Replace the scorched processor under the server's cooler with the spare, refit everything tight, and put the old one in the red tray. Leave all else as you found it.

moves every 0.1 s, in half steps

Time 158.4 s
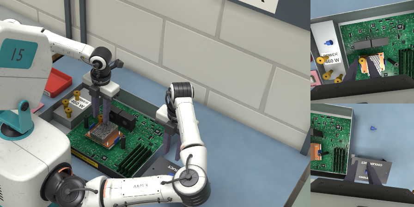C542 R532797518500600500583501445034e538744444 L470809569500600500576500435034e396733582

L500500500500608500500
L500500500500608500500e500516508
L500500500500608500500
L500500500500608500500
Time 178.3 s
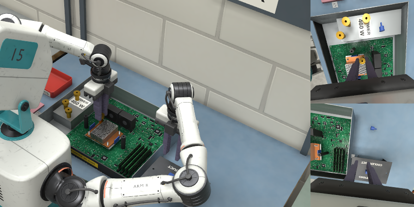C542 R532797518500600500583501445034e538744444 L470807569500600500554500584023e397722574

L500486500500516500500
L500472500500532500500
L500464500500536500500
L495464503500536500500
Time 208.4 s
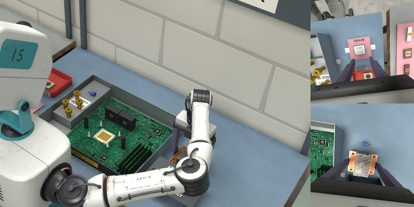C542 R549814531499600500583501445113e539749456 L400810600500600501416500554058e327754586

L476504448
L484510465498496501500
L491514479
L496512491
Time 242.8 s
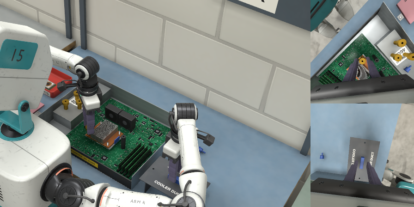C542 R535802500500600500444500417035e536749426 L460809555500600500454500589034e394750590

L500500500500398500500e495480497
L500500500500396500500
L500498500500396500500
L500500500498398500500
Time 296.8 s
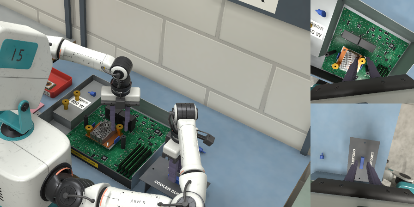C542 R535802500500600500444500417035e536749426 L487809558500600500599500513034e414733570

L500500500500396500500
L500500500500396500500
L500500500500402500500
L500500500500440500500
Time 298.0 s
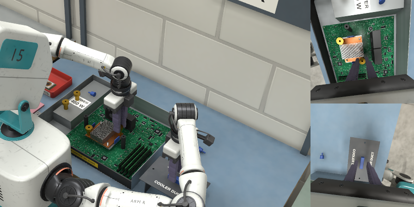C542 R535802500500600500444500417035e536749426 L487809558500600500555500584023e414728567

L500500500500544500500
L500500500500586500500
L500500500500602500500
L500500500500604500500
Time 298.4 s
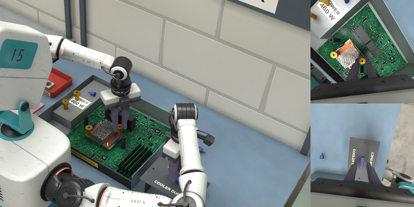C542 R535802500500600500444500417035e536749426 L487809558500600500593500536023e413732569

L500500500500604500500e499514510
L500500500500606500500
L500500500500606500500
L500500500500600500500
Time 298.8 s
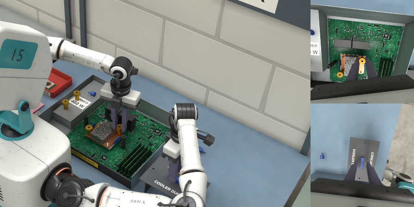C542 R535802500500600500444500417035e536749426 L487810558500600500591500458023e413735572

L500500500500576500500
L500500500500550500500
L500500500500536500500
L500500500500534500500
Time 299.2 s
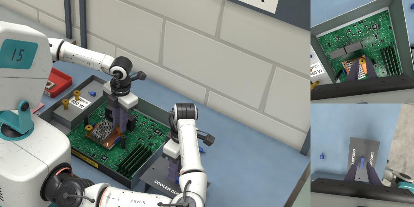C542 R535802500500600500444500417035e536749426 L487810558500600500568500427023e413738573

L500500500500536500500
L500500500500536500500
L500500500500534500500
L500500500500534500500
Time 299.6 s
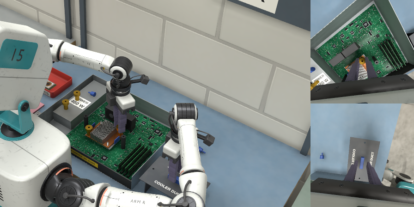C542 R535802500500600500444500417035e536749426 L487810558500600500546500411023e413739574

L500500500500536500500
L500500500500536500500
L500500500500534500500
L500500500500534500500
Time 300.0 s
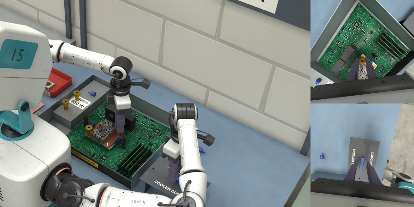C542 R535802500500600500444500417035e536749426 L487810558500600500521500402023e414740574

L500500500500536500500
L500500500500536500500
L500500500500534500500
L500500500500534500500
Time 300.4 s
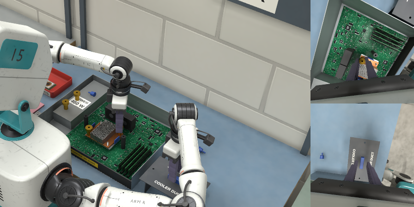C542 R535802500500600500444500417035e536749426 L487810558500600500494500400023e414742575

L500500500500536500500
L500500500500540500500
L500500500500564500500
L500500498500592500500
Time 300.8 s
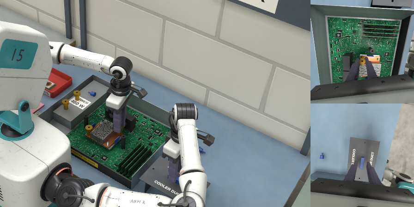C542 R535802500500600500444500417035e536749426 L487810558500600500453500412023e414743576

L500500498500604500500
L500500498500606500500e502506500
L500500498500606500500
L500500498500600500500
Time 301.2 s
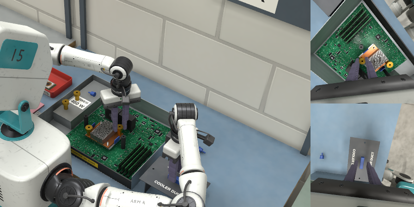C542 R535802500500600500444500417035e536749426 L487810558500600500404500472023e414746576

L500500498500576500500
L500500498500550500500
L500500498500538500500
L500500498500536500500
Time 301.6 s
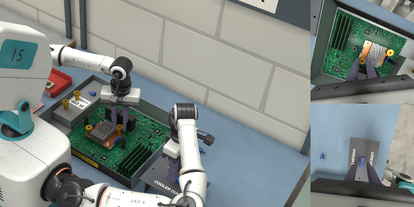C542 R535802500500600500444500417035e536749426 L487810558500600500400500510023e414747576

L500500498500536500500
L500500498500540500500
L500500498500566500500
L500500498500592500500
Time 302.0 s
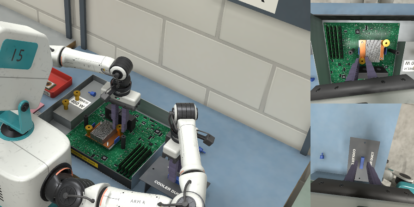C542 R535802500500600500444500417035e536749426 L487810558500600500414500550023e415749577

L500500498500604500500
L500500498500602500500
L500500498500576500500
L500500500500550500500
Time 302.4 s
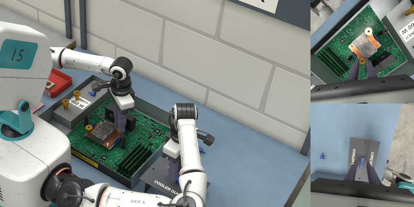C542 R535802500500600500444500417035e536749426 L487810558500600500461500592023e415751577

L500500500500538500500
L500500500500536500500
L500500500500536500500
L500500500500534500500
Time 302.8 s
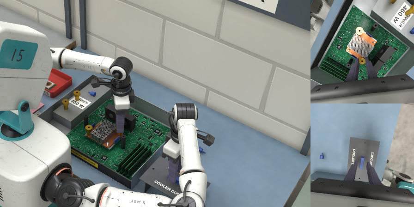C542 R535802500500600500444500417035e536749426 L487810558500600500487500599023e415751577

L500500500500520500500
hold
L500500500500502500500
hold
L500500500500502500511
hold
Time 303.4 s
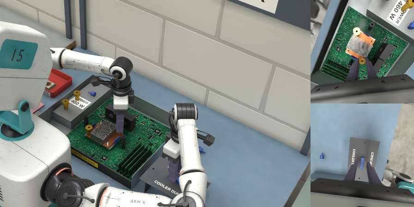C542 R535802500500600500444500417035e536749426 L487810558500600500493500600023e415752577

hold
L498498500
L498498500500500500500
L500500500
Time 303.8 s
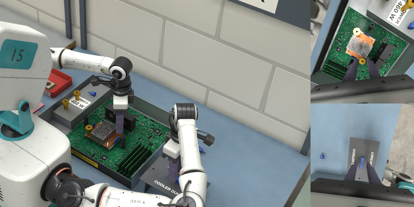C542 R535802500500600500444500417035e536749426 L487809557500600500494500600034e415751577

L502500500500492500500
L500500500500456500500
L500500500500416500500
L500500500500398500500e499486498
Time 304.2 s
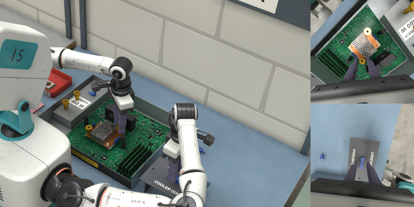C542 R535802500500600500444500417035e536749426 L487810558500600500452500588034e415751577

L500500500500396500500
L500500500500396500500
L500500500500396500500
L500500500500396500500
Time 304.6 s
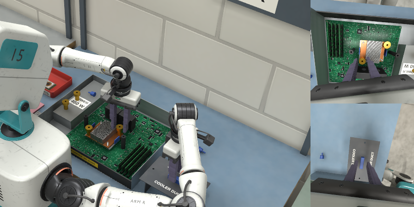C542 R535802500500600500444500417035e536749426 L487810558500600500404499526034e415748577

L500500500500396500500
L500500500500396498500
L500500500500396498500
L500500500500394500500e497482495
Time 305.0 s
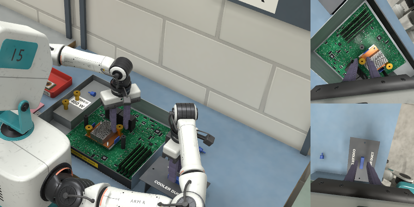C542 R535802500500600500444500417035e536749426 L487810558500600501414500449034e414746576

L500498500498394500500
L500500500500396500500
L500500500500396500500
L500500500500396500500
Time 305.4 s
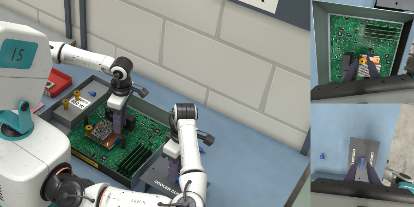C542 R535802500500600500444500417035e536749426 L487810557500600500478500402034e414743575

L500500500500396500500
L500500500500396498500
L500500500500396500500
L500500502500396500500e499478489
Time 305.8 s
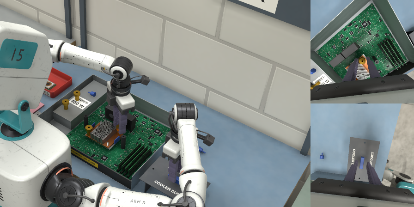C542 R535802500500600500444500417035e536749426 L487810558500600500555500416034e414740574

L500500500500396500500
L499500498500396500500
L500500498500394500500
L500500500500396500500
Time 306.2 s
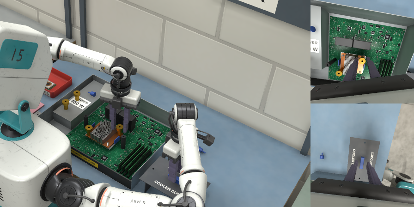C542 R535802500500600500444500417035e536749426 L487810557500600500598500482034e413735572

L500498500500396500500
L500500500500396500500
L500500500500396500500
L500500500500396500500
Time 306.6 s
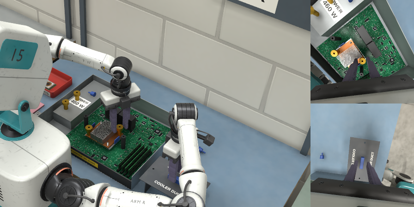C542 R535802500500600500444500417035e536749426 L487810558500600500582500558034e413731569

L500500500500402500500
L500500500500440500500
L500500500500480500500
hold
